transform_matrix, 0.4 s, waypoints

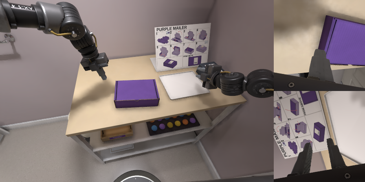R 608 -383 992, 89 6 -46, -46 -1 -89, 30. L 590 134 1004, -1 -21 -98, -2 -98 21, 0. Base. Head -4 49. Camera 128 -7 1409, 66 -4 -75, -7 -100 0
right matrix: 0.056 -0.457 0.888 0.608 -0.998 -0.009 0.058 -0.383 -0.018 -0.889 -0.457 0.992; gripper: 0.030
left matrix: 1.000 -0.020 -0.011 0.590 -0.022 -0.977 -0.213 0.134 -0.007 0.213 -0.977 1.004; gripper: 0.000
base: 0.000 0.000 0.000
head: -0.065 0.849

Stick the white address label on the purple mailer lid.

right matrix: 0.086 -0.059 0.995 0.635 -0.996 -0.008 0.085 -0.529 0.003 -0.998 -0.060 0.983
left matrix: 1.000 -0.019 -0.012 0.591 -0.022 -0.977 -0.213 0.135 -0.008 0.214 -0.977 1.004
